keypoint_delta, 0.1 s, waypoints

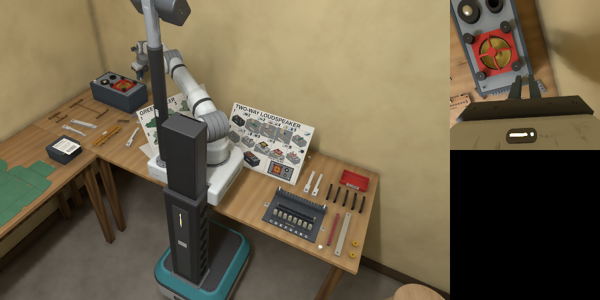R -460 1034 1731, -26 95 19, 63 1 78, 14. Base. Camera 2012, 3 68 73, 100 -5 0

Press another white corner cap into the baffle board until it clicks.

R501499501509501511491501488 B500500501
